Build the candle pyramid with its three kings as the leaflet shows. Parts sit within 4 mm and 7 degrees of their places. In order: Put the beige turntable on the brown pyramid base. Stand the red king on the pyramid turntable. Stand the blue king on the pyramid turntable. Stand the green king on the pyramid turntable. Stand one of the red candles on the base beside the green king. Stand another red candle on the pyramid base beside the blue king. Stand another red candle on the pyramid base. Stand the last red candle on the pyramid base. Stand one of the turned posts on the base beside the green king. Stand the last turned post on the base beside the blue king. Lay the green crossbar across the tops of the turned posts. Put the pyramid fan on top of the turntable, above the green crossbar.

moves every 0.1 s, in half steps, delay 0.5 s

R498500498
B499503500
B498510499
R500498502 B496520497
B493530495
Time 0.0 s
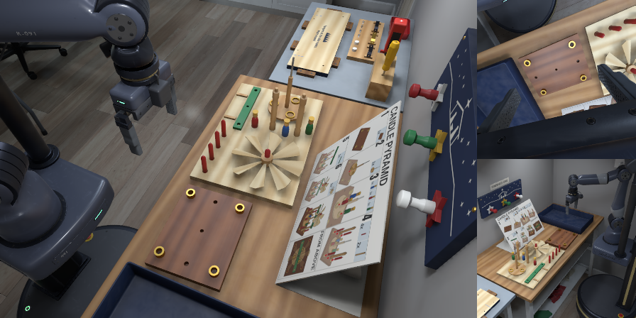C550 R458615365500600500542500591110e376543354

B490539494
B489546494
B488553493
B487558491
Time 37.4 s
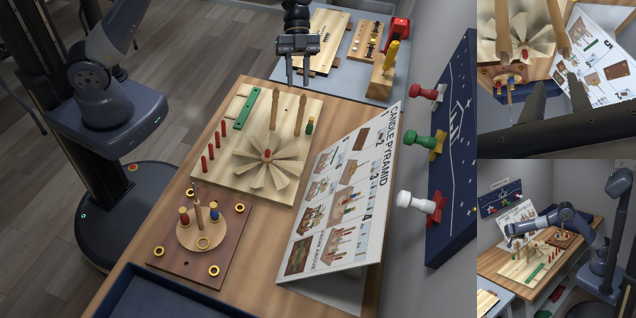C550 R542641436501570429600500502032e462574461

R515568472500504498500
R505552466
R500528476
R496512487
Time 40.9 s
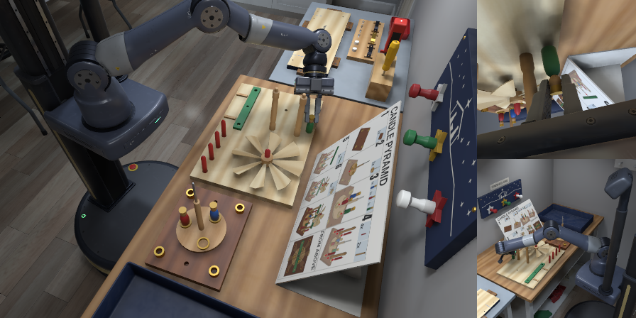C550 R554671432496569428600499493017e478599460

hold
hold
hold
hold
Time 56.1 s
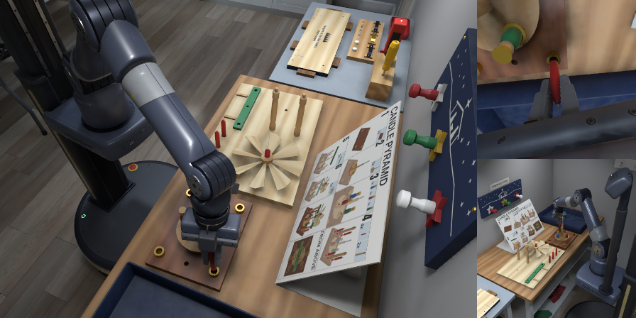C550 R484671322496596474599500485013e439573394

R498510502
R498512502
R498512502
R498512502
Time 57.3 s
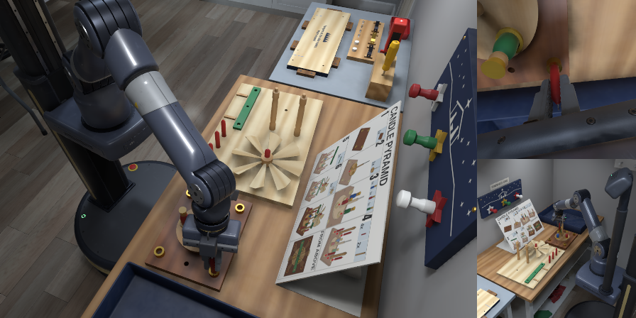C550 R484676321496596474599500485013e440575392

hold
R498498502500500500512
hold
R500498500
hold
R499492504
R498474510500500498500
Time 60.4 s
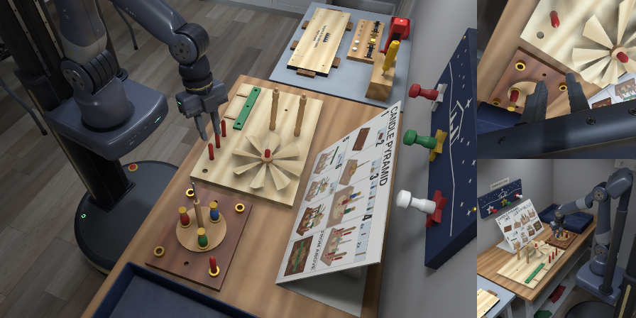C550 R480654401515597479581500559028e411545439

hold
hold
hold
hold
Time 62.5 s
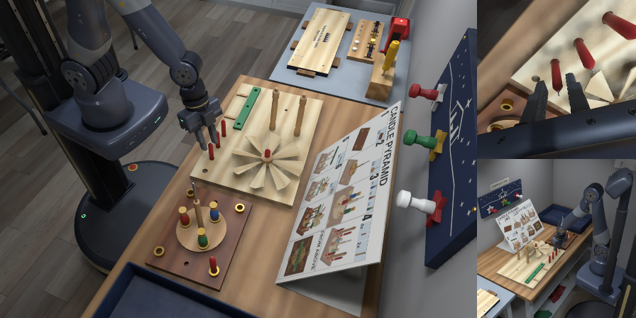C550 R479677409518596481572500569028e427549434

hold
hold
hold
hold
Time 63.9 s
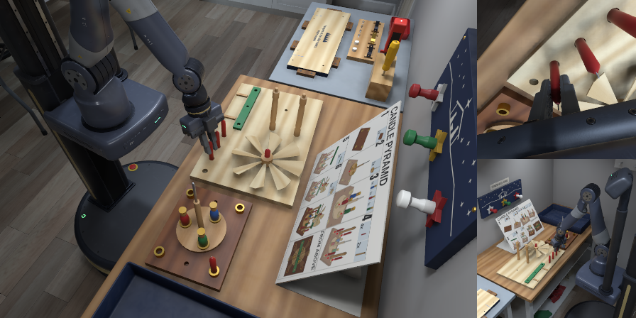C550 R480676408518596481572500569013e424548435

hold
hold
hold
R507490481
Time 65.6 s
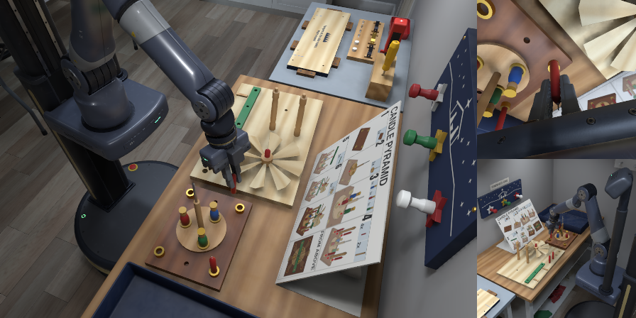C550 R499667366518597481571500570013e435557416

R498498502
hold
R498498502
R497498504
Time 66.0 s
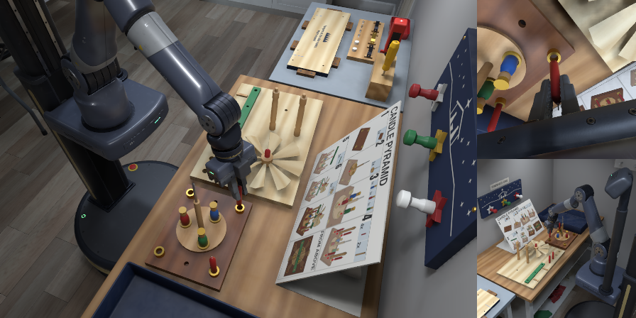C550 R500668363518596481572500570013e437559414

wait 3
R500500500
R500504500
R500508498
R500510498
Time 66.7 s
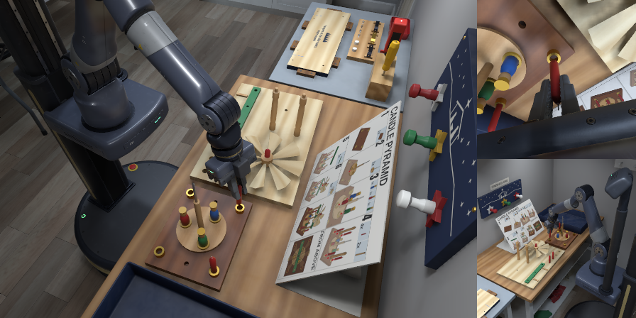C550 R500668364518596481572500570013e436559414

R500510500
R500510502
R498510502
R498510500
R498510500
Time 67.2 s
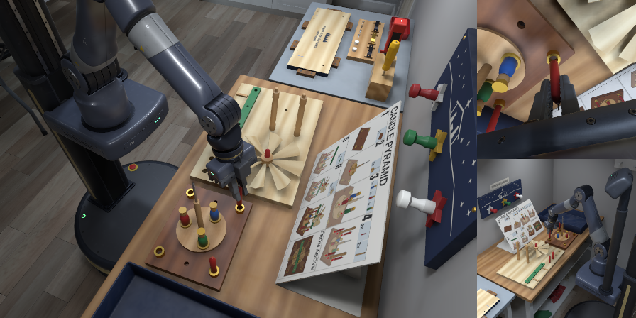C550 R500670363518596481572500570013e437560414

R498510500
R498510500
R498512502
R498514502
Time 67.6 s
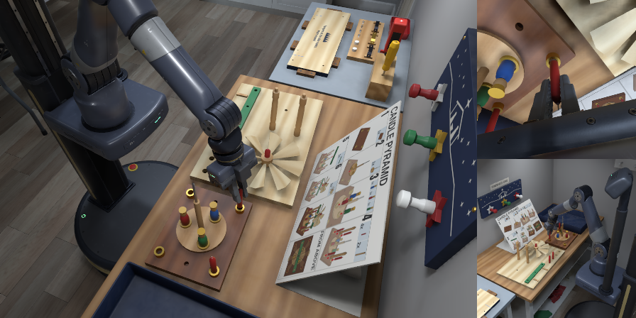C550 R500672363518596481572500570013e439561413

R498514502
R498512502
R498510502
hold
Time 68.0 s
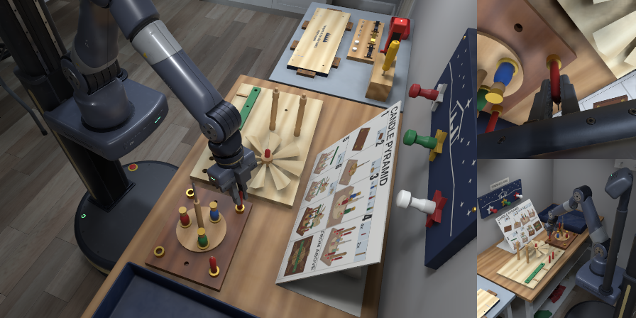C550 R500674363519596480572500570013e439561412

hold
R498504502
R498498500500500500500
hold
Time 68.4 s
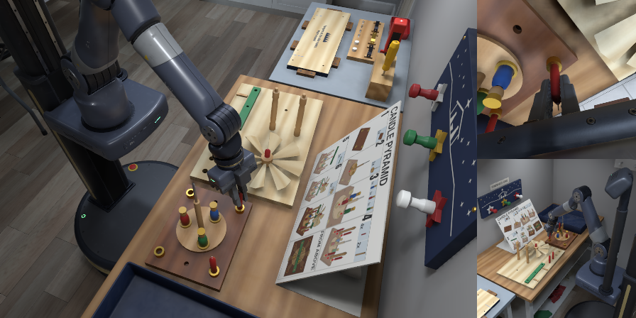C550 R500676363519596480572500570013e440562412

hold
hold
R500500500500500500512
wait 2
R498498500
R495492503
R493476507
R487460516
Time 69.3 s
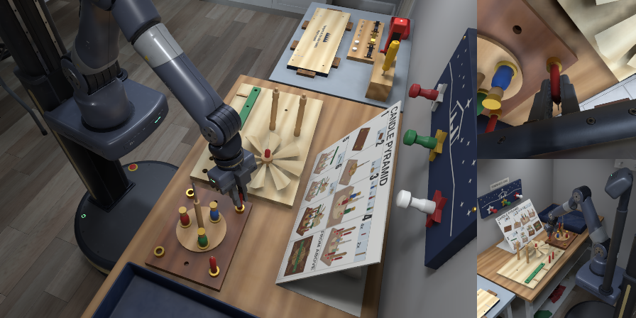C550 R500676363519596480572500570023e440562412

R482448536500498502500
R475446557500496502503
R470448574500496500500
R468454584502496500500
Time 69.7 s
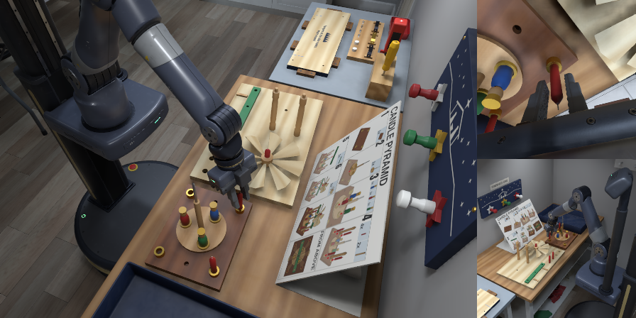C550 R500675364519596480572500570025e439561413

R468458588502494500500
R468464588500494500500
R467478590500492500500
R469494594502490500500
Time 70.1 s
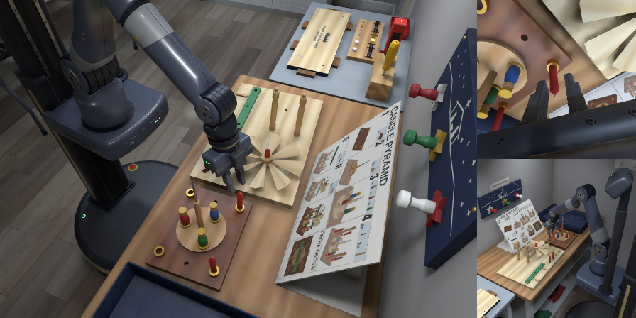C550 R496664373518596480570501571028e430553422

R471512595502492500500
R473524591
R475530583502496500500
R479530570502496500500
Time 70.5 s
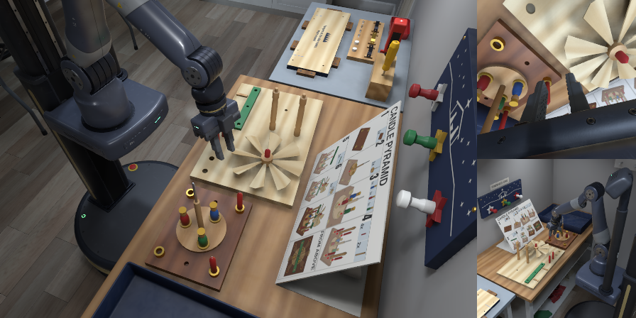C550 R489656392519596481567501574028e418546434

R486528550
R491522533502498500500
R496512515
hold
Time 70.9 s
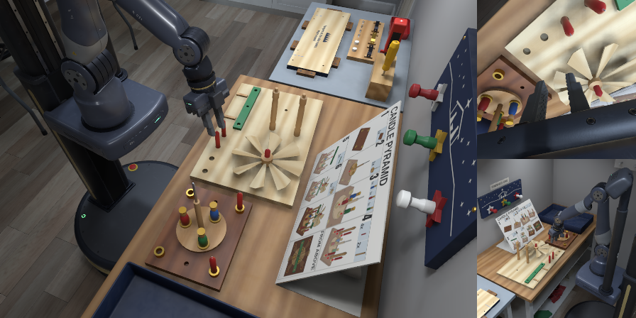C550 R483659412520596482564501577028e413545440

hold
hold
hold
R500500498
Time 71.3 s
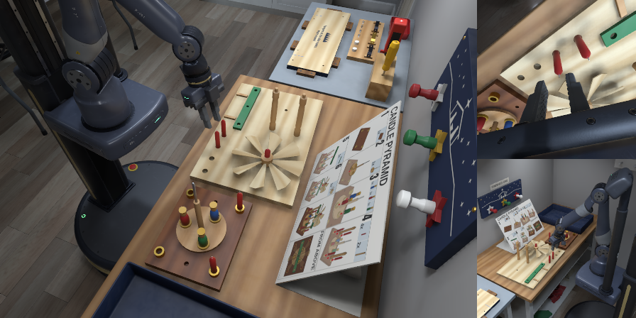C550 R480665422520597483562500578028e414545442

hold
R500500498
R500500498
hold
hold
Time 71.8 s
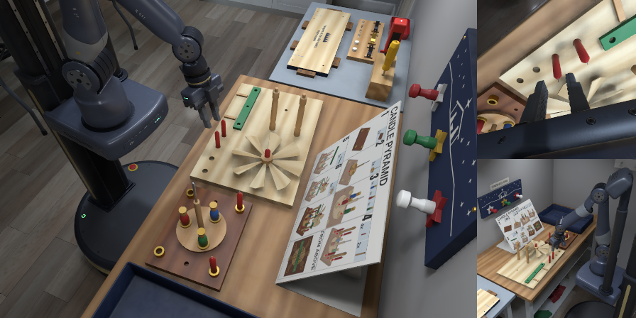C550 R480665422520597484562500578028e414545442

R503522496498500500500
R507544493498500498500
R511554492
R512552490
R509544491
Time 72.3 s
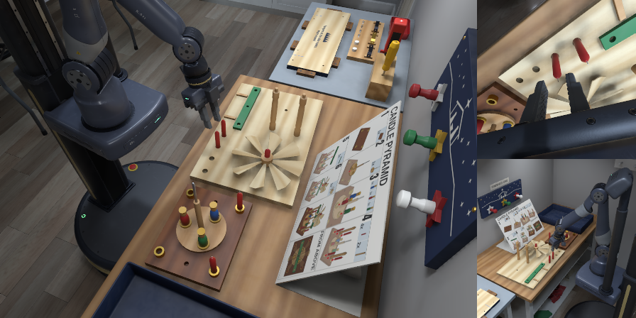C550 R481665422520597484562500578028e414545442

R505530495
R500514498
hold
hold
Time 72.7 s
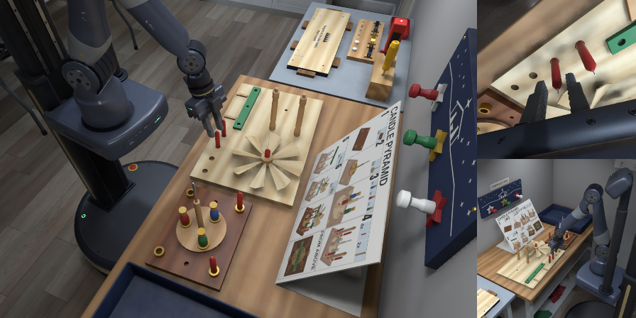C550 R483676420521596483562500578028e426549439

R498498498500500500479
hold
hold
hold
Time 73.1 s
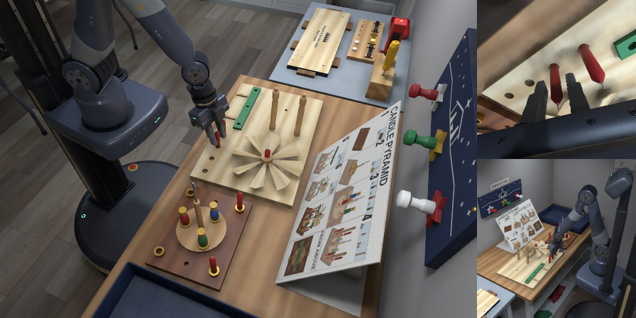C550 R484680420521596483562500579028e431551438

hold
hold
R500496500
R500484500
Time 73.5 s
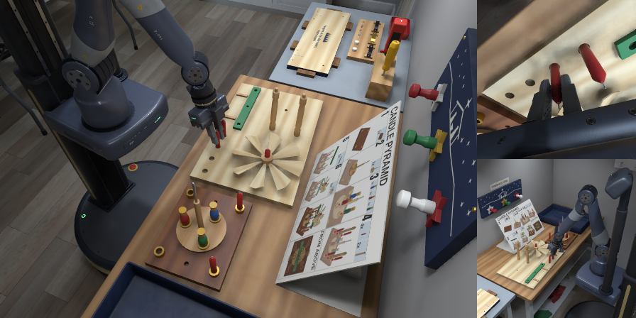C550 R484680420521596483562500579013e431550438

R496470497
R490458484500498500500
R482456471
R477464464500498500500
R477476464500496500500
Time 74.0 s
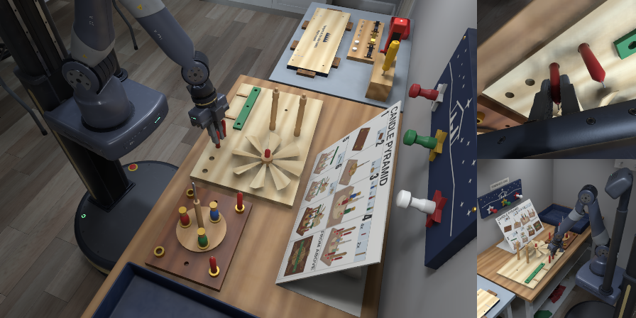C550 R484679420521596483562500578013e430550438

R487488478
R495496491
hold
hold
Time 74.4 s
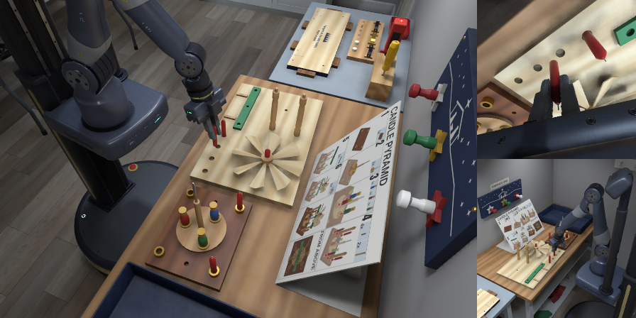C550 R481670415521596484561500579013e420547438

R491492482
R480486462500498500500
R469482440500496500500
R461482425500492500500
R457480416500490500500
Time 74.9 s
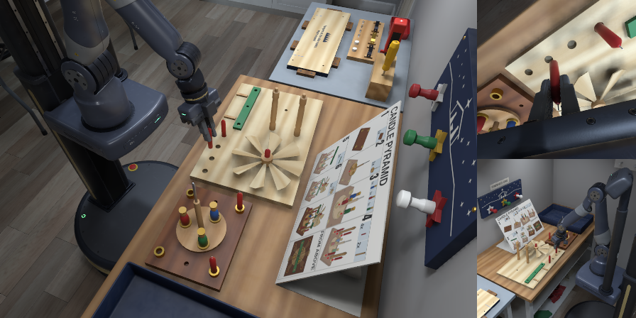C550 R479669412522596484560500580013e418546438

R453480412498488502500
R456484410498490502500
R458490406500492502500
R465498403500492502500
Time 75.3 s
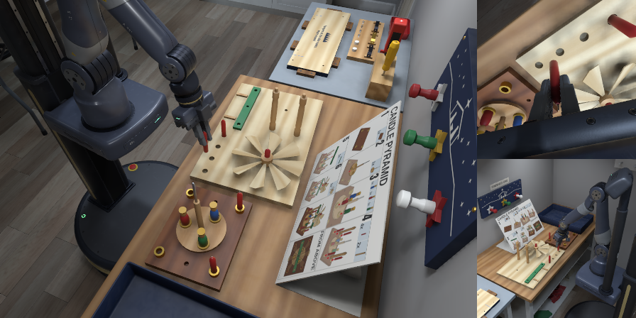C550 R474666402522596485558500582013e412545436

R471504400498494500500
R474508399498496500500
R475510401500496502500
R479512402500496502500
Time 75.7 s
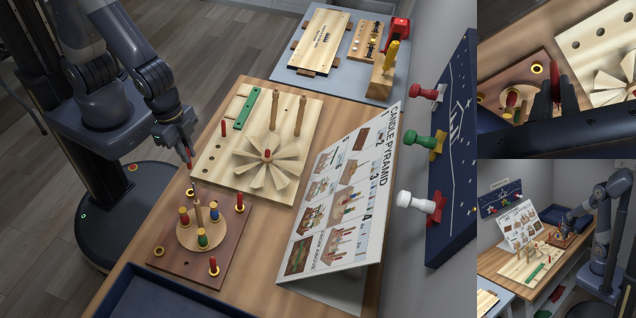C550 R464662380523596487550500586013e410545430

R479512402498496500500
R482512412498496500500
R484514424
R489514444500498500500
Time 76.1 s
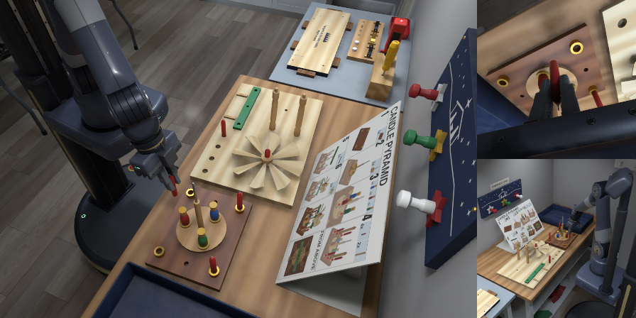C550 R458663358523596488547500588013e412549418

R492512462
R497508481
R499502496
hold
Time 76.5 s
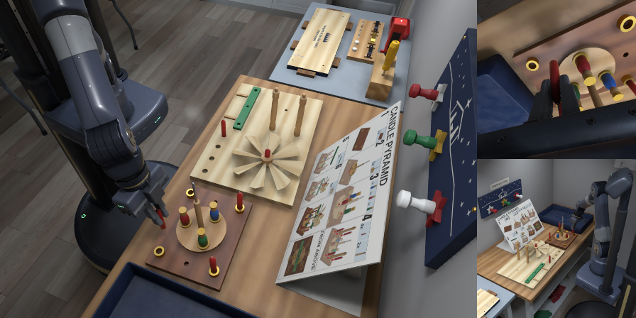C550 R454666341523596488544500590013e414555404

hold
hold
hold
hold
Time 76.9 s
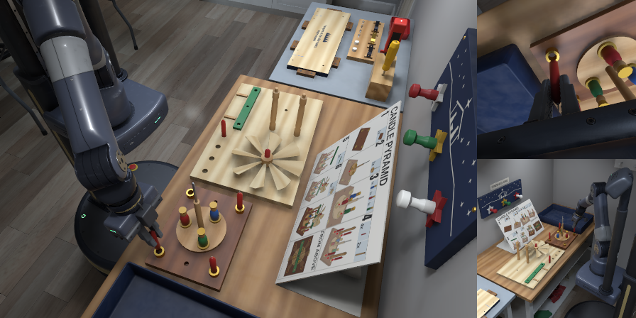C550 R453668333524596488544500590013e414557400

R500498502
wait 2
R500500502
hold
R500502502
R498506500
R498510500
R498510500
R498510502
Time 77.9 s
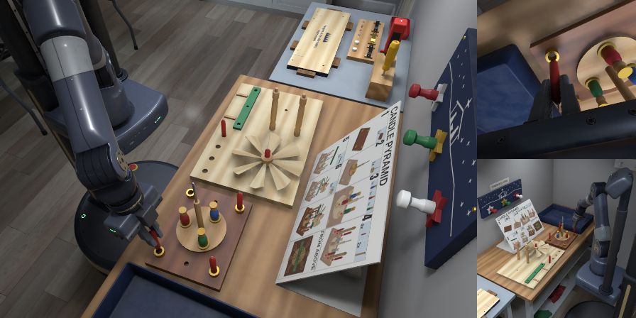C550 R453668334524596488544500590013e414557400

R500510502
R500510500
R500510500
R498510500
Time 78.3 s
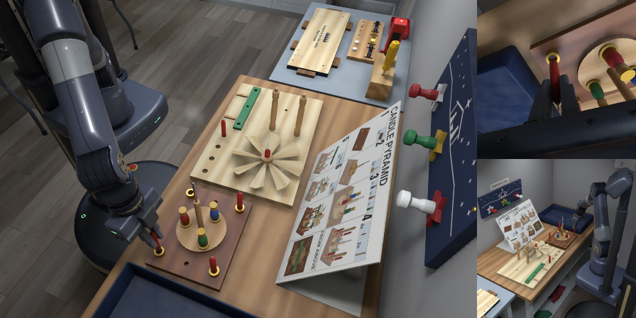C550 R453670334524596488544500590013e415558399

R498510502
R500510502
R500512502
R500512502
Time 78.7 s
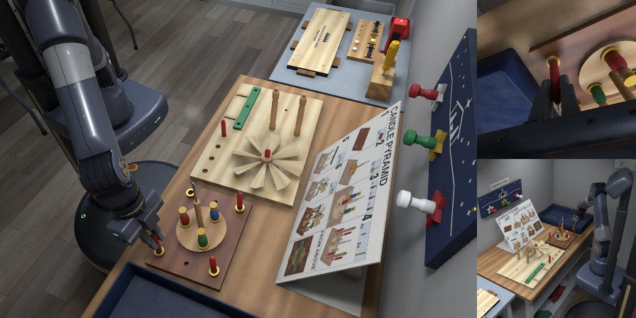C550 R453673334524596488544500590013e415559398

R500514502
R500512502
hold
hold
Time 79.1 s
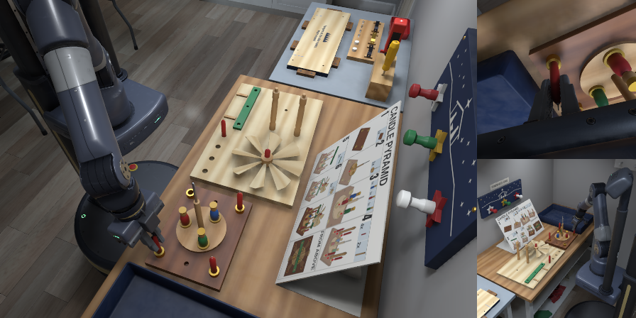C550 R453675334524596488544501590013e416560397

R500500500500500500500
hold
hold
hold
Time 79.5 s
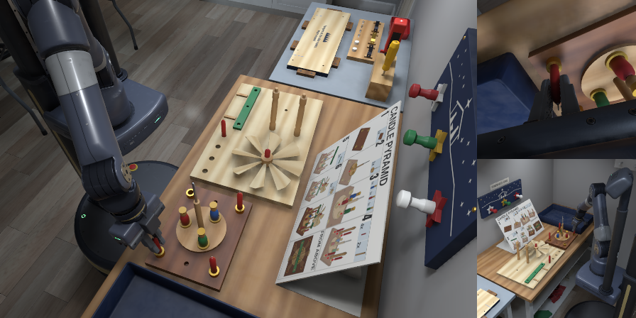C550 R453676333524596488544500590013e416560396

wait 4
R500500500500500500512
hold
hold
hold
R498498502
R495488503
R491470507
R490450515
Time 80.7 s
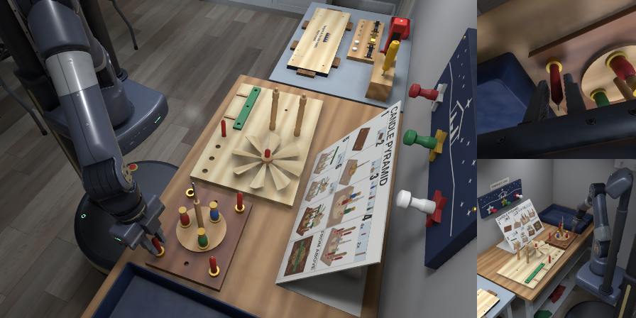C550 R453676333523596488543500590025e416561395

R490434527500500500503
R498434550
R510450577502502500500
R520470592
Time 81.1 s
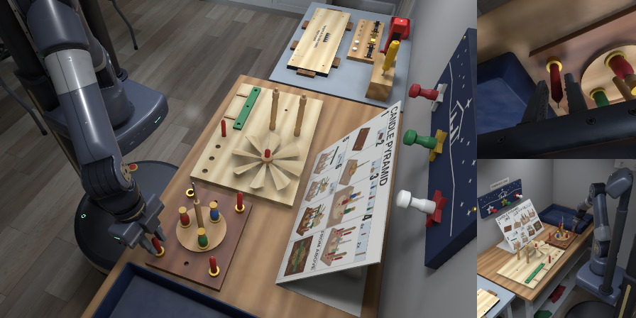C550 R452674334524596488543500590025e415559397

R525482597500502500500
R529490598
R529496598
R527498597500502500500
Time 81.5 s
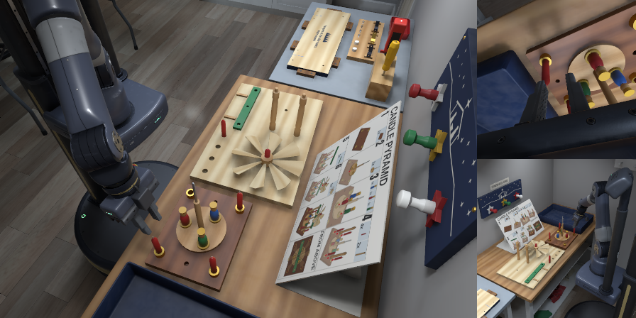C550 R452661344523597488544500590028e411551411

R527496597
R527494597502502500500
R527494599502502498500
R527498597502502498500
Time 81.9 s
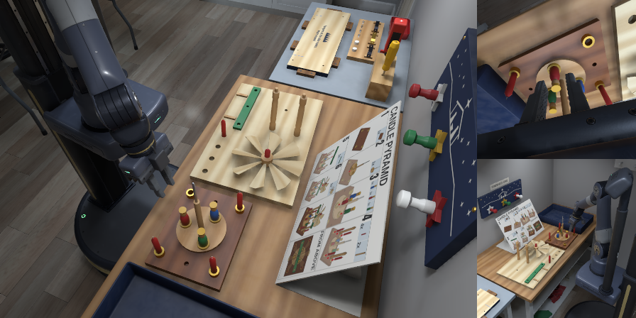C550 R458658366523596488545501589028e409546425

R531502598500502500500
R536506595500502500500
R540508593502502500500
R542512592502502500500
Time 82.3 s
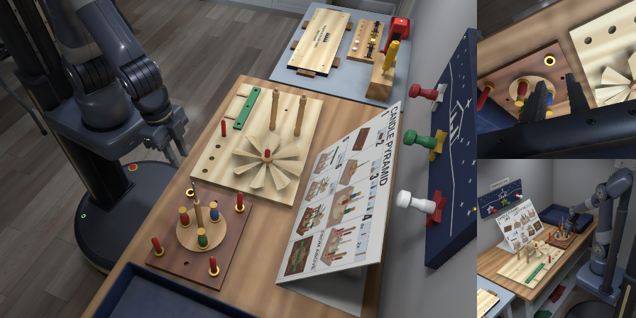C550 R464658387523596487547501588028e405544437

R542516590
R541518584502502498500
R540518577
R534520564
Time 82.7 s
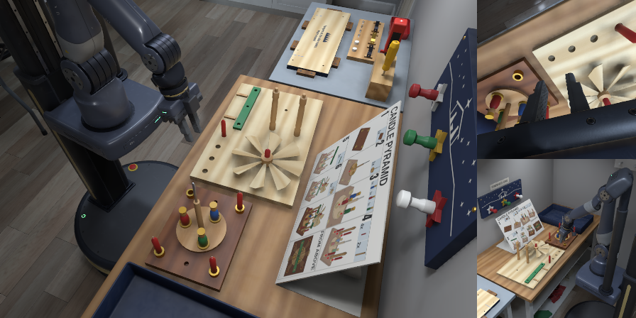C550 R473659411522597486549501587028e403543441

R527520547500500500500
R518514527
hold
hold
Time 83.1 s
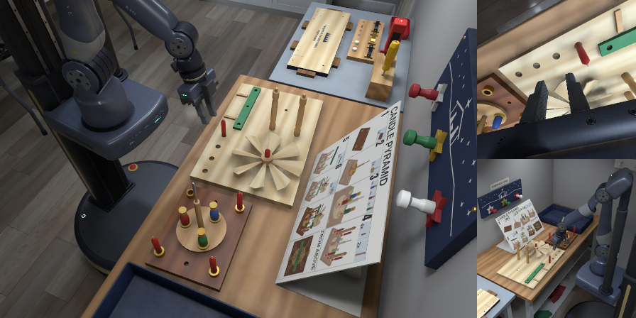C550 R481662427523596486550501587028e410544443

hold
hold
hold
hold
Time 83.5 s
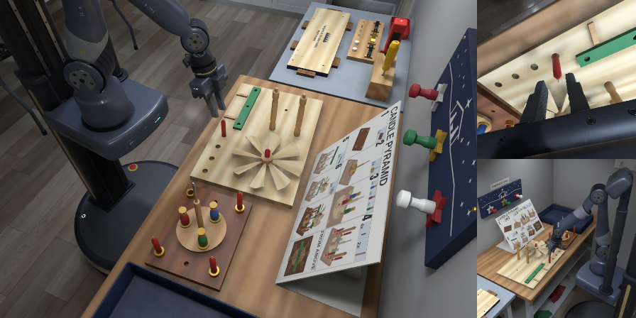C550 R485665434522596486550501586028e416545444

R499498496
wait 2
R500504500
R504522499
R509542495
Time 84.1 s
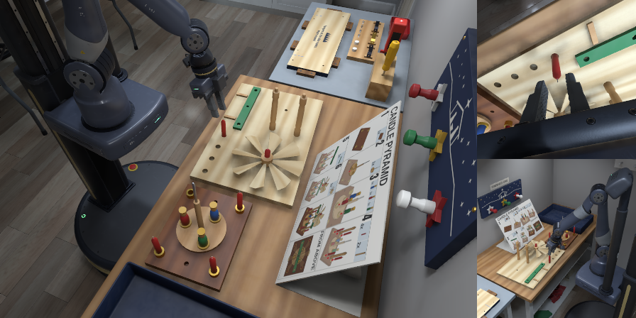C550 R485665434523596486550501587028e416545444

R511554492500502500500
R511554492
R509542493
R505528495
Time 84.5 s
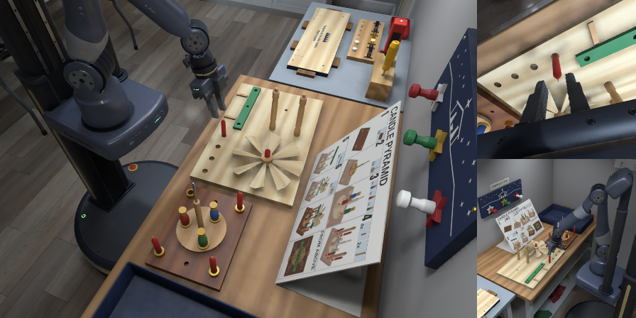C550 R485667434523596486550501587028e418546444

R501514496
hold
hold
R500498500500500498479
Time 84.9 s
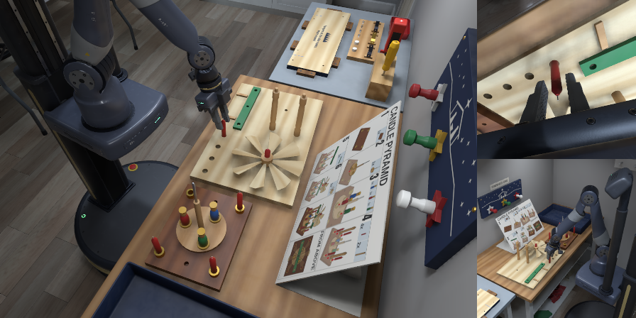C550 R488678432522596486551501586028e431550443

hold
hold
hold
hold
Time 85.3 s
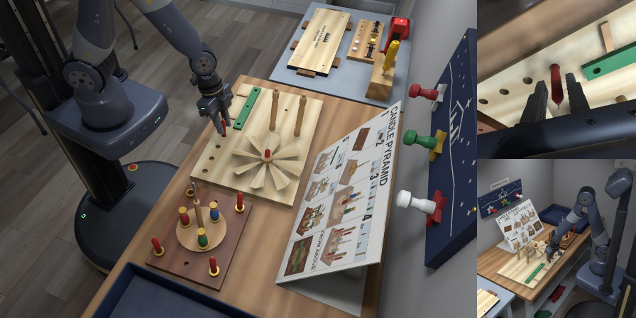C550 R488680432523596486551501586028e433551443

hold
R498496500
R498484500
R499470496
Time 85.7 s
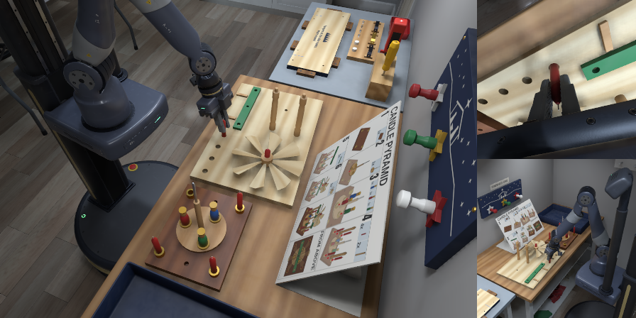C550 R488680432523596486551500586013e432551443

R493460483
R487460470
R484468461
R484480461
R490490474
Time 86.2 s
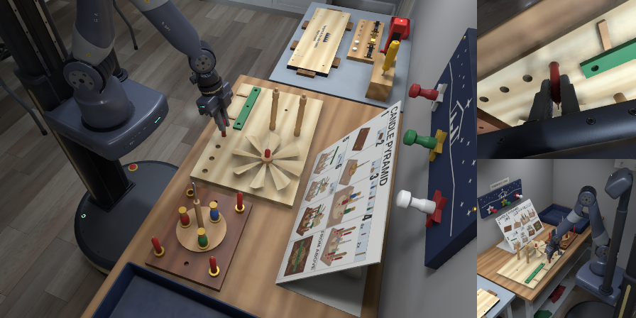C550 R488676431523596486551500586013e429549443

hold
hold
hold
hold
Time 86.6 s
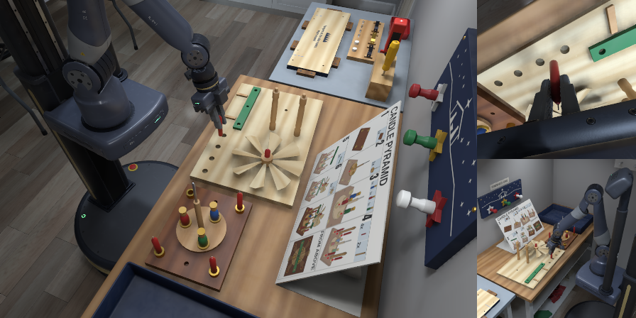C550 R485670424523596486551500586013e421547441

R491494480
R483486457
R474480435500498500500
R468476420
R464478407
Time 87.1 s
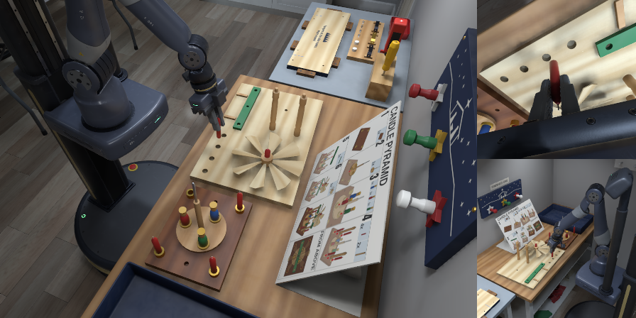C550 R485670423523596486551500586013e421547441

R461484401
R461496401500500502500
R465506403
R468512408
